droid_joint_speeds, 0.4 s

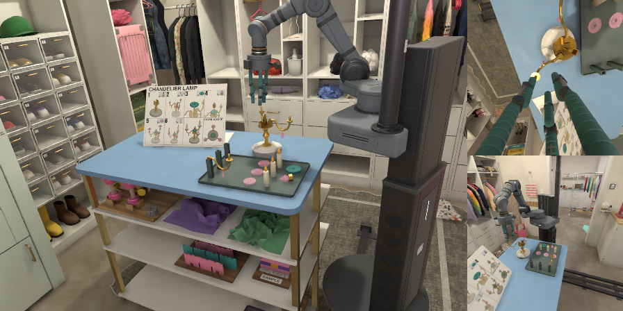R joints 29 -58 23 93 -18 71 -45, 532 120 207, 4 5 -100, -81 59 -1, 40. Torso joints 796. Base. Camera -483 1107 599, 71 -57 -41, -65 -75 -9

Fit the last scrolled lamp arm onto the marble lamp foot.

[0.23, -0.63, -0.33, 0.60, 0.42, -1.05, -0.47, 0.69, 0.000, 0.000, 0.000, 0.000]
